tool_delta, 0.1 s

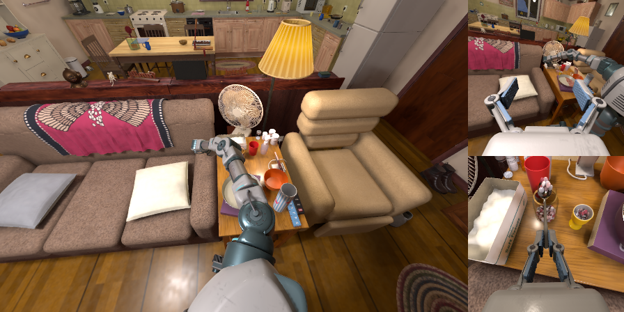R -56 820 708, 77 60 24, 30 0 -95, 8. L -475 382 -129, 25 7 97, 96 -17 -24, 96. Base. Head -72 50. Camera 914, 0 77 64, 100 0 0

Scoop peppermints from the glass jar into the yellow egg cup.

R498510497500500500492 L500500500500500500500 B500500500 E501500
